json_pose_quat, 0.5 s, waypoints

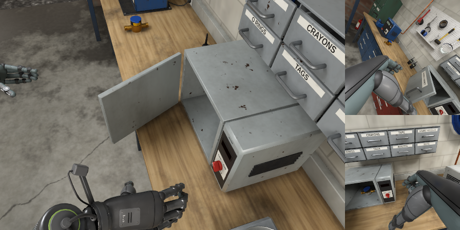R 536 -517 1271, 65 12 -75, 33 -93 14, 112, tips 18 -10 148, 25 120 150, 5 121 149, -15 121 145, -33 120 124. L 680 119 1203, 26 -93 -24, -94 -30 13, 114, tips 18 13 147, 25 -124 148, 5 -124 149, -15 -125 145, -33 -123 122. Camera 327 -653 1867, 57 27 -78, 46 -89 3
{"right": {"position": [0.536, -0.517, 1.271], "rotation": [0.004, 0.918, 0.183, 0.351], "gripper": 0.112, "thumb": [0.018, -0.010, 0.148], "index": [0.025, 0.120, 0.150], "middle": [0.005, 0.121, 0.149], "ring": [-0.015, 0.121, 0.145], "little": [-0.033, 0.120, 0.124]}, "left": {"position": [0.680, 0.119, 1.203], "rotation": [0.405, 0.659, -0.431, 0.465], "gripper": 0.114, "thumb": [0.018, 0.013, 0.147], "index": [0.025, -0.124, 0.148], "middle": [0.005, -0.124, 0.149], "ring": [-0.015, -0.125, 0.145], "little": [-0.033, -0.123, 0.122]}}

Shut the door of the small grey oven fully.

{"right": {"position": [0.666, -0.501, 1.287], "rotation": [0.023, 0.866, 0.293, 0.406], "gripper": 0.073, "thumb": [0.018, 0.012, 0.148], "index": [0.025, 0.100, 0.149], "middle": [0.005, 0.100, 0.149], "ring": [-0.015, 0.100, 0.145], "little": [-0.033, 0.106, 0.130]}, "left": {"position": [0.681, 0.118, 1.203]}}
